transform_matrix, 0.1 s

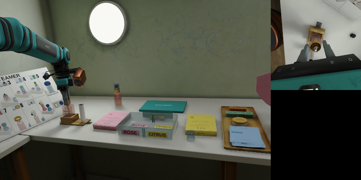R 603 -481 874, -1 1 -100, 85 -53 -1, 44. Camera -427 -98 1168, 75 -61 -25, -64 -76 -9
matrix: 0.528 0.849 -0.005 0.603 0.849 -0.528 0.006 -0.481 0.002 -0.007 -1.000 0.874; gripper: 0.044

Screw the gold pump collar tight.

matrix: -0.107 0.994 0.001 0.603 0.994 0.107 -0.001 -0.481 -0.001 0.000 -1.000 0.873
